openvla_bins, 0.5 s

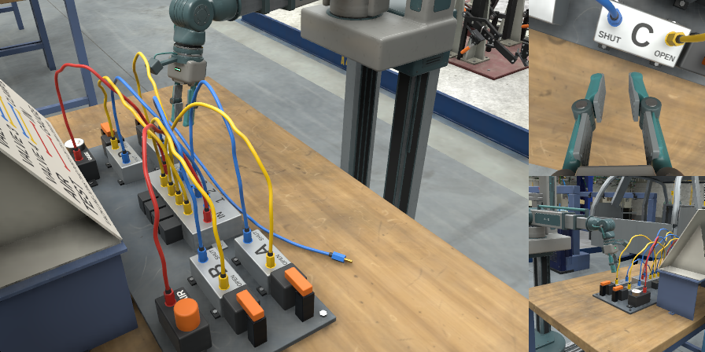R -184 -132 1160, -14 92 36, -79 -32 52, 25. Camera 633, -3 -83 -55

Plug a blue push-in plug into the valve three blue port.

171 132 96 178 189 109 65
